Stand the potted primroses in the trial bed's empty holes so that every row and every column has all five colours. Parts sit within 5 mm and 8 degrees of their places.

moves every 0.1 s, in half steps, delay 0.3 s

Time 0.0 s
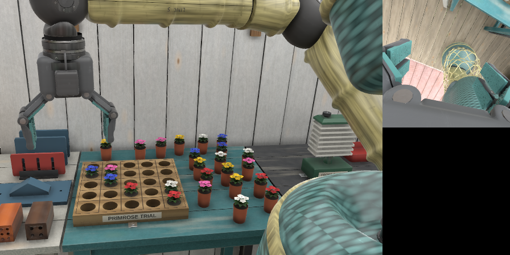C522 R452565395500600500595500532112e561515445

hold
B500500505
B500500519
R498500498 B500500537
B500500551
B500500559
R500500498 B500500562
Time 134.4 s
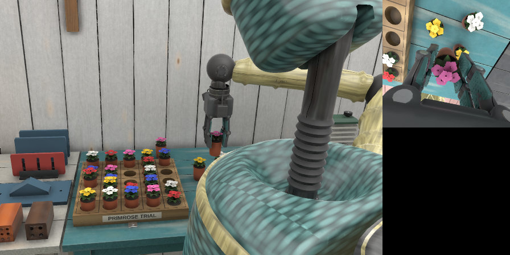C522 R521616517501600500598499518039e640564507

R401522466
R415534469
R443536478
R472534489
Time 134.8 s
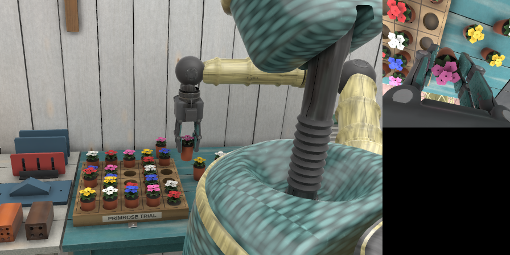C522 R498619509501600500598499518039e618559514

R492520496
hold
hold
hold
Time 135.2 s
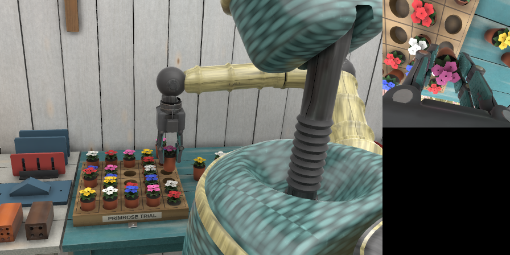C522 R490625506500600500598500518039e609559516

R500522500
R500544502
R500546502
R500534500
R500526498
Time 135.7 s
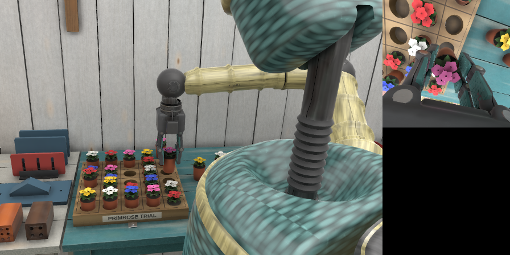C522 R490630506500600500598500518039e609561516

R500526498
R498526498
R498522498
R500514500
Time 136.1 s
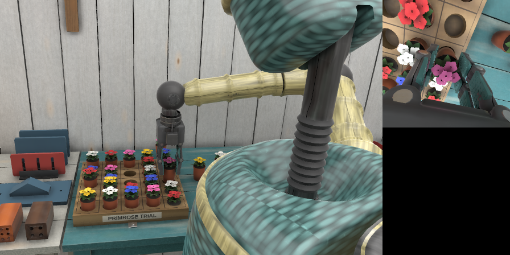C522 R490636506500600500598500518039e609563517

R500508500
hold
R500500498
hold
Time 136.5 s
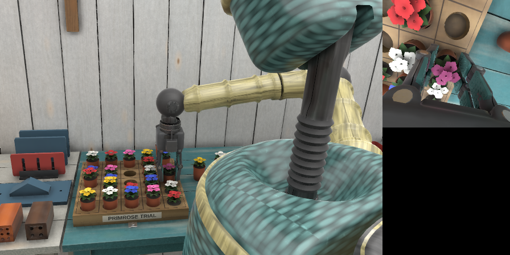C522 R490641506500600500598500518039e608565518

hold
R500500500500500500510
R500500500500500500508
hold
hold
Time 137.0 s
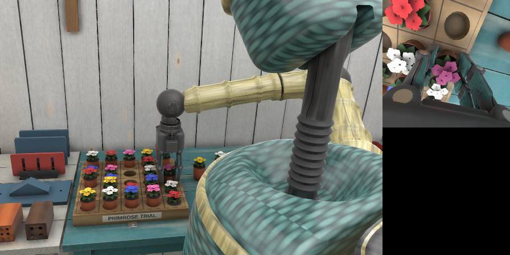C522 R490641506500600500598500518038e608565518

R498496498
R498478498
R500458500e504490496
R504438500e510484494
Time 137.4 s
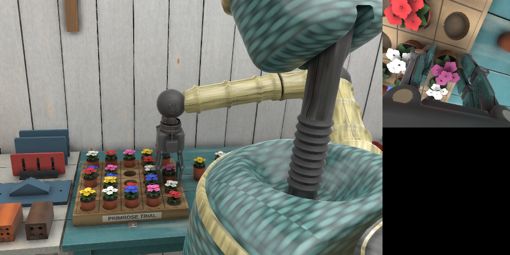C522 R490641506500600500598500518049e608565518

R514430503500500500510
R545450512
R577478521
R597494526
